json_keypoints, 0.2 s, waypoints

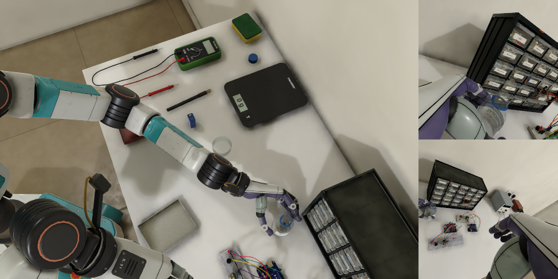R 505 34 359, 0 0 -100, 100 0 0, 93, tips 15 -10 122, 21 103 119, 4 105 123, -13 105 119, -28 101 98. L 702 263 54, 67 -61 -42, -67 -74 0, 66, tips 15 -7 122, 21 -86 123, 4 -89 123, -12 -88 120, -28 -88 105. Camera 622 21 999, -18 37 -91, 93 38 -2
{"right": {"points": [505.3, 34.3, 478.8, 448.6, 34.2, 358.8, 561.7, 34.2, 358.8], "thumb": [14.8, -9.7, 122.0], "index": [21.3, 103.4, 119.1], "middle": [3.9, 105.1, 122.9], "ring": [-12.6, 105.4, 119.5], "little": [-28.4, 101.5, 98.4]}, "left": {"points": [621.4, 335.8, 104.8, 673.6, 231.1, 54.3, 730.9, 294.7, 54.3], "thumb": [15.2, -6.9, 122.2], "index": [21.1, -86.4, 123.0], "middle": [4.1, -88.7, 123.0], "ring": [-12.4, -87.8, 119.6], "little": [-27.8, -88.3, 104.5]}}

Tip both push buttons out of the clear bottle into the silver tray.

{"right": {"points": [505.2, 34.4, 479.4, 448.6, 34.3, 359.4, 561.7, 34.4, 359.3]}, "left": {"points": [620.6, 336.3, 105.1, 675.6, 234.7, 54.7, 727.4, 292.2, 54.6], "thumb": [15.1, -9.3, 122.2], "index": [21.2, -84.0, 123.4], "middle": [4.1, -85.4, 123.0], "ring": [-12.4, -85.7, 119.6], "little": [-27.8, -85.1, 105.6]}}
